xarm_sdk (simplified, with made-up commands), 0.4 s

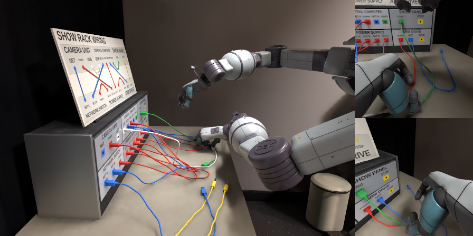R 782 -445 1003, 44 17 -88, 36 -93 0, 21, tips 24 29 133, 25 87 135, 9 54 92. L 663 -422 805, 26 -51 -82, -96 -18 -19, 9, tips 25 -38 132, 26 -81 135, 9 -54 93. Base. Camera 691 762 1275, 9 -96 -26, -100 -9 -1
right.set_servo_cartesian([782.0, -444.6, 1002.6, -179.9, -28.3, 21.0])
right.set_gripper_position(152)
right.move_thumb(24.0, 28.8, 133.2)
right.move_index(25.0, 87.1, 135.4)
right.move_middle(8.9, 54.0, 92.3)
left.set_servo_cartesian([663.5, -422.2, 805.4, -167.1, -32.4, -86.3])
left.set_gripper_position(65)
left.move_thumb(25.3, -37.9, 132.3)
left.move_index(26.0, -80.5, 134.8)
left.move_middle(8.5, -54.3, 92.6)
base.move(0.0, 0.0, 0.0)

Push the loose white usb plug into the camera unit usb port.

right.set_servo_cartesian([782.6, -445.4, 1001.6, -179.8, -28.3, 21.0])
right.set_gripper_position(153)
right.move_thumb(24.4, 28.5, 133.1)
right.move_index(25.1, 86.6, 135.5)
right.move_middle(8.9, 54.4, 91.9)
left.set_servo_cartesian([633.6, -423.8, 798.7, -170.5, -32.6, -84.2])
left.set_gripper_position(98)
left.move_thumb(23.6, -32.9, 134.0)
left.move_index(25.9, -80.7, 134.9)
left.move_middle(8.5, -54.4, 92.7)
base.move(0.0, -0.1, 0.0)
